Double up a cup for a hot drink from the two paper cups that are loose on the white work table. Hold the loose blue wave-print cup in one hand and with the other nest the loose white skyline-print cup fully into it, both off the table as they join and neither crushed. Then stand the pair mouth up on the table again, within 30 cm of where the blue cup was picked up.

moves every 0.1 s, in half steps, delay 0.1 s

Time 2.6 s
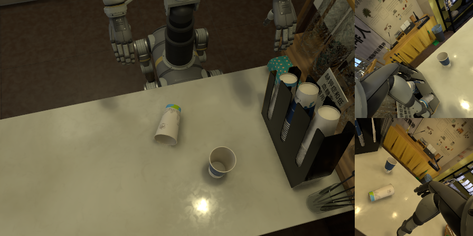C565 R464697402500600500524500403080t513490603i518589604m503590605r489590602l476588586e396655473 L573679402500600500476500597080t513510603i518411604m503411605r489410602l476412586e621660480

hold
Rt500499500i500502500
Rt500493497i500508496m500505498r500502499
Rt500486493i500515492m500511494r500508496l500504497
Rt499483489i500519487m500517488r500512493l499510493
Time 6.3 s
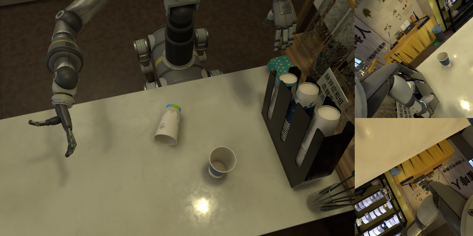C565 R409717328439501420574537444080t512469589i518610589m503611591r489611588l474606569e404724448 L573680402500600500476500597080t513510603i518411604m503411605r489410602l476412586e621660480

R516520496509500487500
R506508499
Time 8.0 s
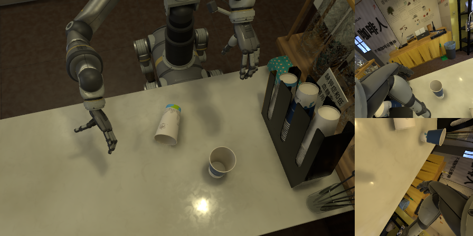C565 R440733337452559436587530462080t513478596i518599598m503600598r489602595l476599577e414726439 L540679371479594474449512585080t513510603i518411604m503410605r489410602l476412586e593660456

R559524520527498482500i500502499m500502500 L508594471481478521500e520548486
R560524517529498481500 L514602475481478521500e526556489
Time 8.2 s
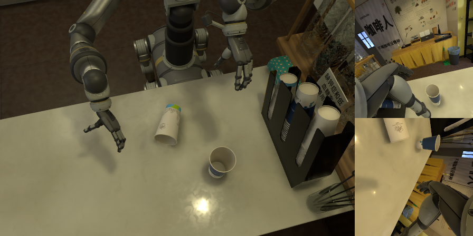C565 R445735338455566440589528464080t513477596i518600598m503601598r489602595l476599577e416726438 L539685367476591467443514581080t513510603i518411604m503410605r489410602l476412586e594662455

R559524515529500481500t500499500m500500499 L514604475479478521500e520562486
R558524518527500482500 L513604476479478521500e513566485
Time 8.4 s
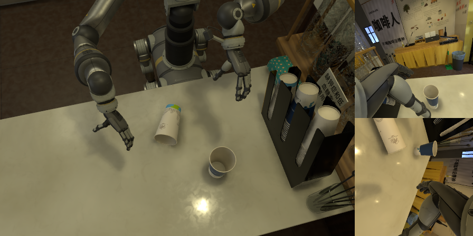C565 R452739341461576448591525468080t512478596i518600597m503602599r489602595l476599577e419727435 L540696364472587458435515575080t513510603i518411604m503410605r489410602l476412586e596668454

R558526518527498482500 L513606476480478519500e508572485
R558524518526498480500 L513602476480480519500e501572484
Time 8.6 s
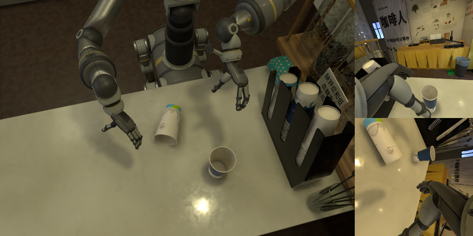C565 R460742344468585458593521471080t513478596i518601597m503601598r489602595l476599577e425728432 L542710360469579447426515566080t513510603i518411604m503410605r489410602l476412586e598679451

R558526518529498481500 L512606474483480520500e495576485
R557524516529498481500 L512604474481478521500e488580486
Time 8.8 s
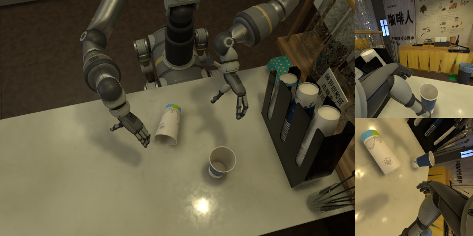C565 R465745346473589465595518473080t513477596i518601597m503601598r489602595l476599577e427728431 L543719358468574441422515561080t513510603i518411604m503410605r489410602l476412586e598684450

R557524516527500482500 L513604476481478521500
R558526518527500482500 L510604475481478521500e479608495
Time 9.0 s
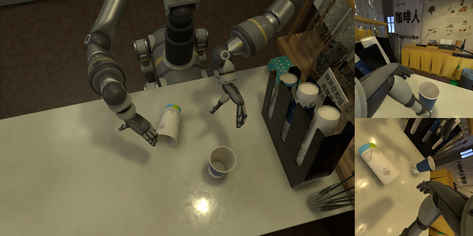C565 R472747348479594475596514476080t513477596i518601597m503601598r489602595l476599577e431729429 L544730355468568434416512553080t513510603i518411604m503410605r489410602l476412586e597692448

R559526515526498480500 L512602474480478519500e472628503
R557528516526498480500 L512606474480478519500e463634511
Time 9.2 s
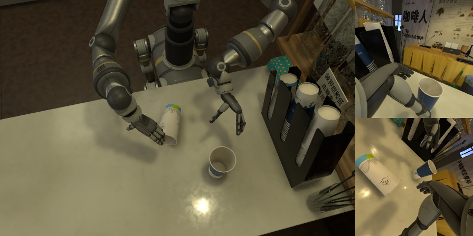C565 R478750350486598485597511477080t513477596i518601597m503601598r489602595l476599577e436730428 L545742352469560427411509545080t513510603i518411604m503410605r489410602l476412586e595704448

R557526516527500482500 L512602474480480519500e453624517
R547522514523500484500 L508584480483482515500e450600520
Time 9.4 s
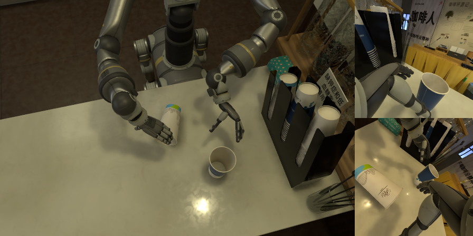C565 R487754353495600497598504479080t513477596i518601597m503601598r489602595l476599577e442731426 L547756348471551419407504536080t513510603i518411604m503410605r489410602l476412586e588725450

R534514510517498489500 L507560488488486512500e455572518
R517508507 L504532494e472538512
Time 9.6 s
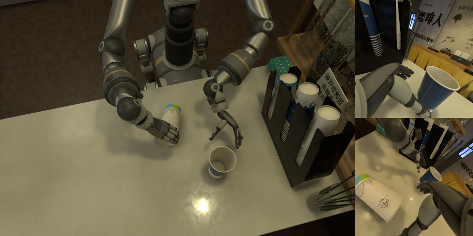C565 R491756354500600505598501479080t513477596i518601597m503601598r489602595l476599577e445731425 L548764346474544414404501529080t513510603i518411604m503410605r489410602l476412586e583733452

R506504504502500499500 L501510497496498502500e490512503
R500502500 L500500500
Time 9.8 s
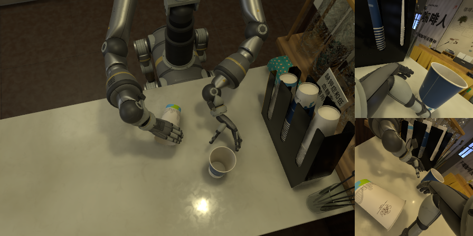C565 R493757355501600508598500480080t513477596i518601597m503601598r489602595l476599577e446731425 L549767345475543413404500528080t513510603i518411604m503410605r489410602l476412586e582735452

L500500500
R500498500 L502498499
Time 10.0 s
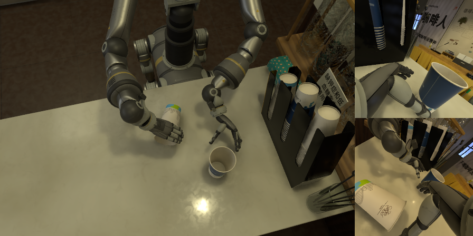C565 R493757355501600508598500480080t513477596i518601597m503601598r489602595l476599577e446731425 L548767346475542413404500528080t513510603i518411604m503410605r489410602l476412586e582735452

R500496500 L502496499
Re496514496 L500496500e513510494
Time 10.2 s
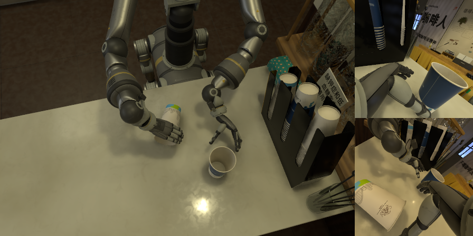C565 R493757355501600508598500480080t513477596i518601597m503601598r489602595l476599577e446731425 L549767345475542413404500528080t513510603i518411604m503410605r489410602l476412586e582735452

R500498500e491528491 L500496500e521522488
Re489536487 Le524528486
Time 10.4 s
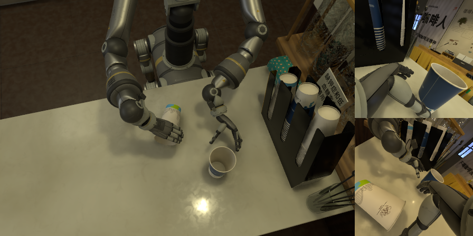C565 R493756355501600507598500480080t513477596i518601597m503601598r489602595l476599577e446732425 L549766346475542413404500528080t513510603i518411604m503410605r489410602l476412586e583736452

R501494497499500498500e488534484 Le525528483
Re489536483 L498496501e524530481
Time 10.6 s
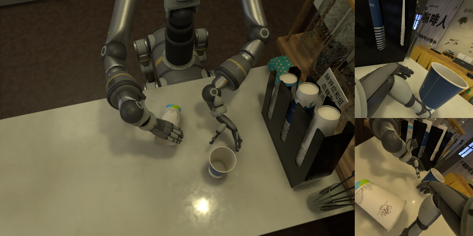C565 R493757355501600508598500480080t513477596i518601597m503601598r489602595l476599577e445736423 L549767345475542413404500527080t513510603i518411604m503410605r489410602l476412586e585739450

R498500501e492532484 L498500501e521528483
R499502498e493526486 L501502497500500500500e515522486
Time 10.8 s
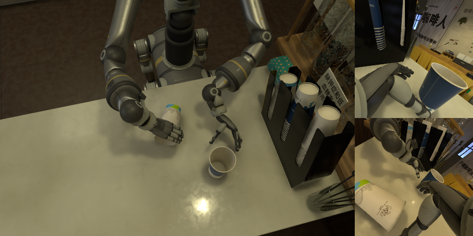C565 R493757355502600507598500480080t513477596i518601597m503601598r489602595l476599577e443742421 L549766346475542413404500528080t513510603i518411604m503410605r489410602l476412586e589744448

R500502500e497518490 L500502500e511516490
Re500508496 Le504508496
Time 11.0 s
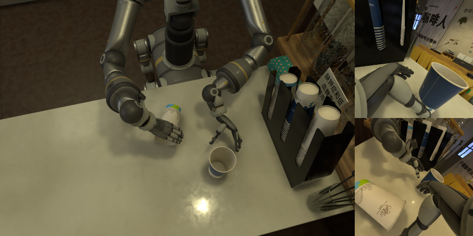C565 R493757355502600507598500480080t513477596i518601597m503601598r489602595l476599577e442743420 L549767345475542413404500527080t513510603i518411604m503410605r489410602l476412586e590745447

L500500500
hold
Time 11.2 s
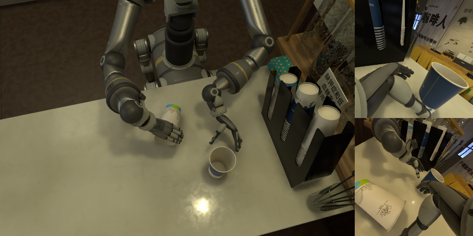C565 R493757355502600507598500480080t513477596i518601597m503601598r489602595l476599577e442745420 L549767345475542413404500527080t513510603i518411604m503410605r489410602l476412586e591746446

hold
hold
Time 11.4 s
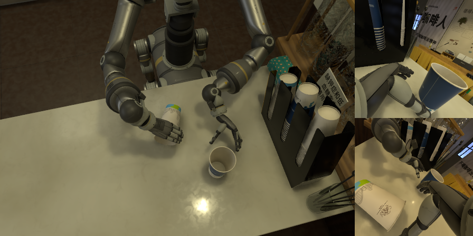C565 R493757355502600507598500480080t513477596i518601597m503601598r489602595l476599577e442744420 L549766345475542413404500527080t513510603i518411604m503410605r489410602l476412586e591746446

R501514502 L496508488498500501500e485512501
R499530507 L490512476496500502500e470522499
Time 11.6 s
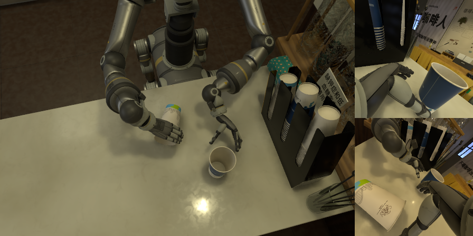C565 R493757355502600507598500480080t513477596i518601597m503601598r489602595l476599577e442745420 L549767345475542413404500527080t513510603i518411604m503410605r489410602l476412586e590747446

R498548510 L485520465496500502500
R498556510 L485522456494500501500
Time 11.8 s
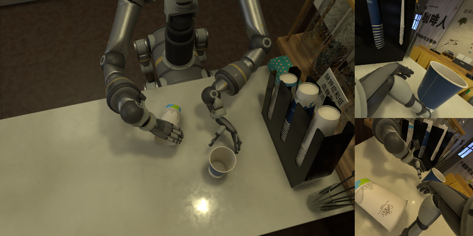C565 R493760356502600507598500480080t513477596i518601597m503601598r489602595l476599577e442746421 L548768343475541412404500528080t513510603i518411604m503410605r489410602l476412586e587748446

R499556512 L484520454494500501500
R499552512501500502500 L485520456494500501500
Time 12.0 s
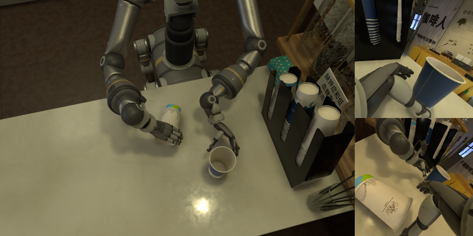C565 R493766357502600507598500480080t513477596i518601597m503601598r489602595l476599577e441750423 L546770338474539411404500528080t513510603i518411604m503410605r489410602l476412586e582749445

R499548507 L488516461
R501542502t500502501i500498501m500499501r500498501 L490512467
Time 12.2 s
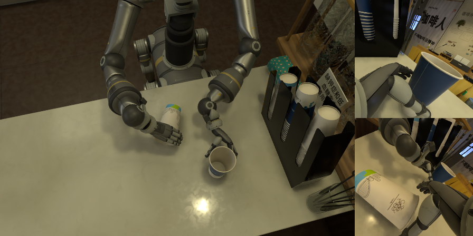C565 R493772358501600508598500480080t513477596i518601597m503601598r489602595l476599577e440752425 L544772333474537411404500528080t513510603i518411604m503410605r489410602l476412586e576748443

R502532504t500505503i500495503m500496503r500495503l501497503 L492506475
R501520502 L494504483
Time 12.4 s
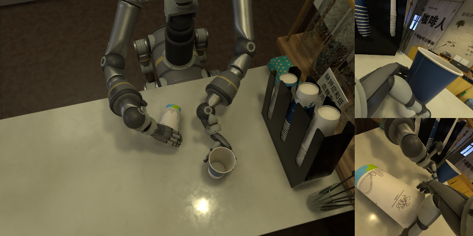C565 R493778359501600508598501480080t513478597i518600598m503601598r489601595l476599577e440755426 L543774328474536410404500528080t513510603i518411604m503410605r489410602l476412586e569747441

R501510502i500499501m500500499l500496504 L497502490
Rt500503501i500499500m500500499
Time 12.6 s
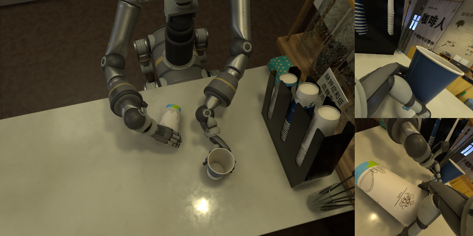C565 R493779359501600508598501480080t513481599i518597600m503598600r490598598l477596579e440755427 L542774327474536410404500528080t513510603i518411604m503410605r489410602l476412586e567746440

Rt500499500i500499500m500499501
Rt500499500m500500501r500498502l500498502 Lt500499501i500502501m500502500r500502500l500501501
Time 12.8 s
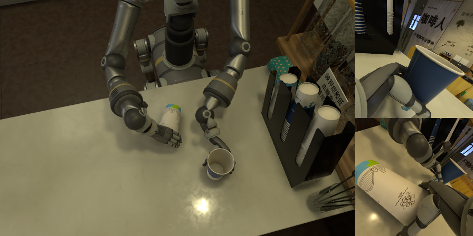C565 R493780359501600508598501480080t513483599i518597599m503599599r490597598l476595581e440755427 L542774326474536410404500528080t513510603i518411604m503410605r489410602l476412586e567746440

Rt500501500i500498501m500499501r500496503l500496503 Lt500495501i500505501m500505500r500505500l500504502
Rt500501501i500500501m500498501r500498501l500493505 L500502500t500492501i500508501m500508500r500508500l500506503
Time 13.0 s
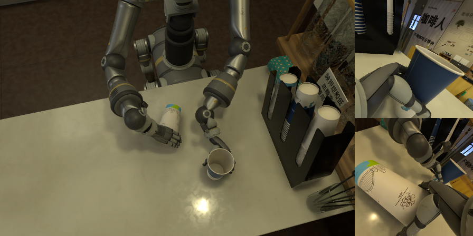C565 R493779359501600508598501480080t513482599i518596600m503598600r490597598l476594581e440755427 L542774326474536410404500528080t513510603i518411604m503411605r489410602l476412586e567746440

Rt500505502i500497502m500495503r500495502l501492505 Lt500492501i500510500m500510500r500510500l500507504
Rt500507504i500494504m500492505r500493502l501491505 Lt500494500i500505500m500510500r500510500
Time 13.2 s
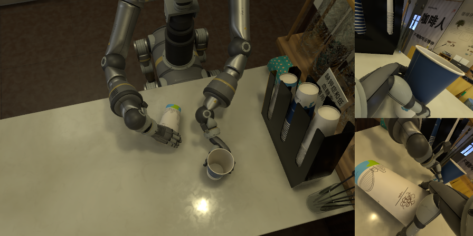C565 R493779359501600508598501480080t513483600i517596600m503597601r490594600l476589585e440755427 L542774326474536410404500528075t513505604i518418605m503417605r490416602l476417588e567746440

Rt500510504i500490505m500490504r500490502l501493504 Lt499500500i500498500m500505500r500505500l500506503
Rt500511503i500489503m500489502r500489501 Lt500496501i500502501m500499500r500505500l500503501
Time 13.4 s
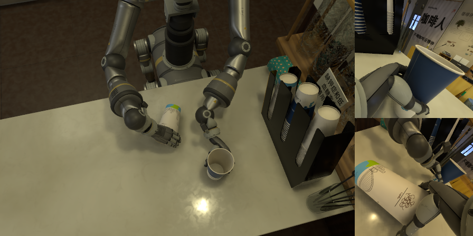C565 R493779359501600508598501480080t513487602i517593603m503592604r490590601l477584588e440755427 L542774326474536410404500528071t513504604i518420605m503421605r490422602l477421590e567746440

Rt500501501i500498501m500494501r500497500l500501500 Lt500492501i500505500m500499500r500501500l500503501
Rt500504502i500498501m500502500l500503498
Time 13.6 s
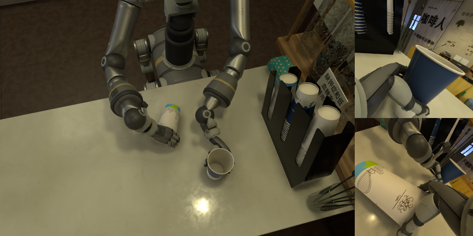C565 R493779359501600508598500480080t512489603i518590604m503587605r490584602l477582589e440755427 L542774327474536410404500528072t513505604i518418605m503421605r489423602l477423591e567746440

Rt500504501 Li500503500m500501500
Rt500506502i500497501m500503500 Lt499494501
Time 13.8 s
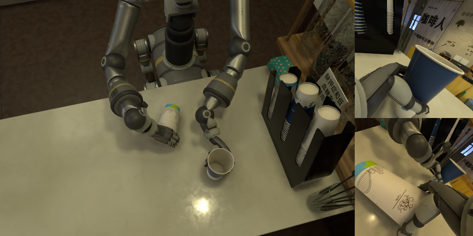C565 R493779359501600508598501480080t512488603i518591603m503587605r490584602l477583589e440755427 L542774326474536410404500528069t513502604i518421605m503420605r489423602l477424591e567746440

Rt501507502 Lt499495501i500503501r500502500
Li500504501
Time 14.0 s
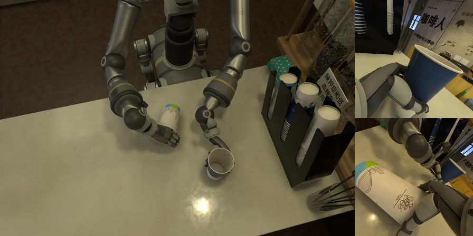C565 R493779359501600508598501480080t512486602i518592603m503589605r490585602l477584587e440755427 L542774327474536410404500528068t513501604i518420605m503420605r489423602l477425591e567746440

hold
Rt500504501i499494502m500496500
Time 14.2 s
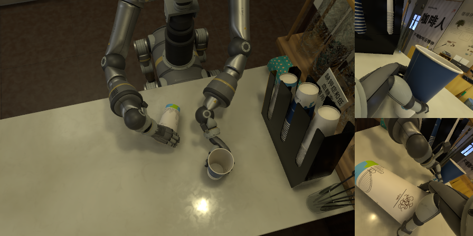C565 R493779359501600508598501480080t513491604i518591604m503590605r490585602l477585587e440755427 L542774327474536410404500528068t513501605i518421605m503421605r489423602l477425591e567746440

Rt500505501i499493502r500497500l500497502
hold
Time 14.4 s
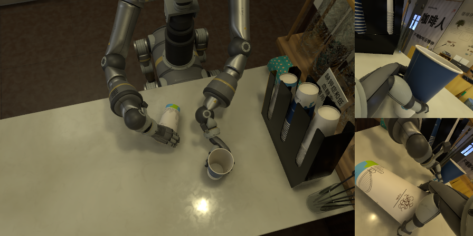C565 R493779359501600508598501480080t513492604i518590604m503588605r490585602l477585587e440755427 L542774327474536410404500528068t513501605i518421606m503421605r489423602l477425591e567746440

Rt500505502
hold
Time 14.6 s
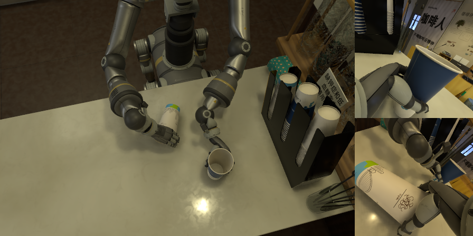C565 R493779359501600508598501480080t513492604i517588604m503586605r490582602l477582589e440755427 L542774327474536410404500528067t513501605i518421606m503421605r489423602l477425591e567746440

hold
hold
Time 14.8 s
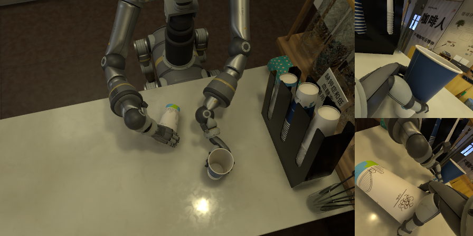C565 R493779359501600508598501480080t513491604i517587604m503586605r490582602l477582589e440755427 L542774327474536410404500528067t513501605i518421606m503421605r489423602l477425591e567746440

R497476499496502500500 L500494500
R495448498492506502500 L501488502498500501500
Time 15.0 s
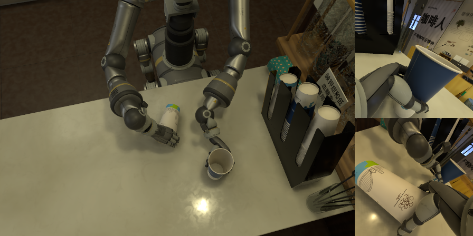C565 R493779359501600508598501480080t513492604i517587604m503586605r490582602l477582589e440755427 L542774327474536410404500528067t513501605i518421606m503421605r489424602l477425591e567746440

R493420499489512505500 L501480502497500499500
R494404501487514506500 L501480502498500496500t501496500m500501500r500502500
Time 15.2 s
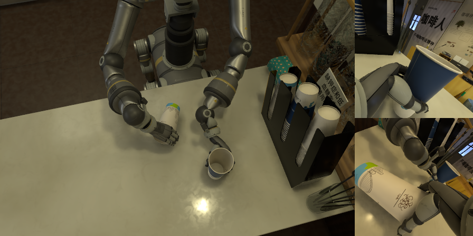C565 R492772359500600504597501476080t513492604i517587604m503586605r490582602l477582589e439754426 L542773327474536410404500528066t512501605i518422606m503421605r489424602l477425591e567746440

R496394497486516507500 L500478500
R499396494484520508500 L500478500498500496500
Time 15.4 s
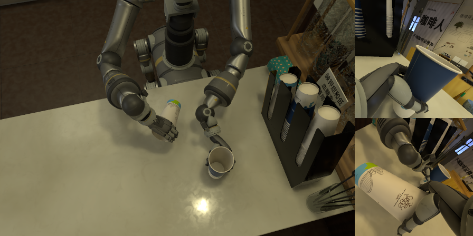C565 R491760358498600498596502471080t513492604i517587604m503586605r490582602l477582589e437751425 L543770327475536410404502528066t513500605i518422606m503421605r489424602l477425591e568745440

R504396489481522512500 L500478500497500495500i500503500m500501500l500501500e507486496
R506398486479522512500 L501482502499500494500t500496501i500504500r500502500
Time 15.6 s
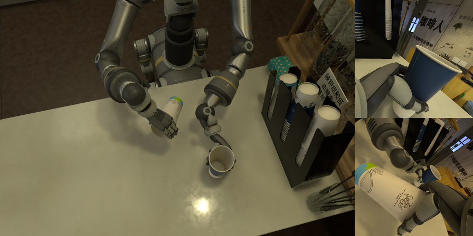C565 R491746357492599490592504461080t513493604i517587604m503586605r489582602l477582589e437744422 L543767327476535410404504528065t513500605i518422606m503422605r489424602l477425592e570744440

R512402483478524511500t499505501i501497501 L501486502498500492500m500501500
R517408480477526512500 L501492502497500490500t500495500m500501500
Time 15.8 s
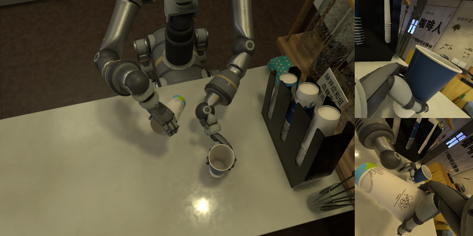C565 R492737355488598485589504455080t513493604i517587605m503586605r489582602l477582589e437741420 L543766327476536410404506527065t513500605i518423605m503422605r489425602l477426592e570743439

R522416476478526513500 L500494500497500490500
R528424475478524513500 L501496502497500490500m500501500
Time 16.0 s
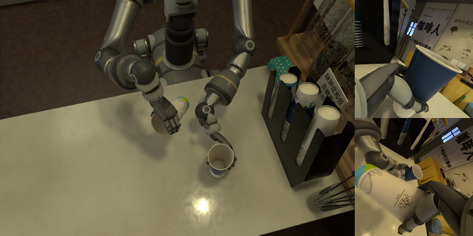C565 R494725352480595476582503443079t512495605i518587605m503586605r489582602l477582589e442733415 L543765327478536409404511527064t513500604i518423605m503422605r489425602l477426592e570743439

R530434474477524512500 L501496502497500490500
R531440473475526512500 L501496502497500490500
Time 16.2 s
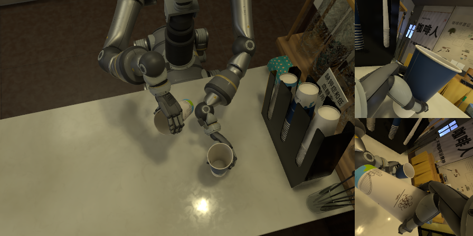C565 R497719350475592472578502438079t512495605i518587605m503586605r489582602l477582589e444730414 L543765327479535409405514527064t513500604i518423605m503423605r489425602l477426592e570743439

R536448473475526512500 L501496502496500491500
R540456473477526512500t501502500i499496501 L501496502496500491500
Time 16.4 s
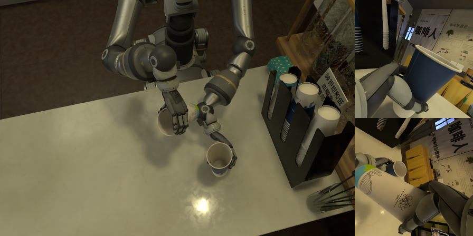C565 R500713346467588466571500430079t512495605i518587605m503586605r489582602l477582589e448726411 L543764327480535408405518527064t513500604i518423605m503423605r489425602l477426592e570743439

R542466472478526513500 L501496502498500492500
R545474473476526514500t501504501i499494501m500497500r500497500l500498501 L500496500497500490500
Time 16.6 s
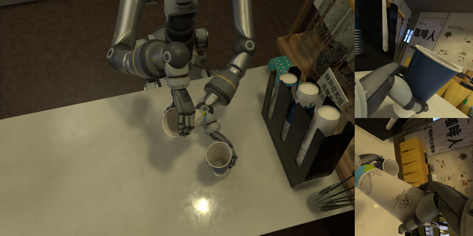C565 R504708343460583462564496423078t512495604i518586605m503586605r489582602l477582589e454722410 L543764328482535408406521527064t513499604i518423605m503423605r489425602l477426592e570743439

R546480475475524512500t501505501 L503496501497500490500t499494501i500504500m500502500r500502500l500502500
R547484474477524512500m500497500r500497500 L501498502497500490500
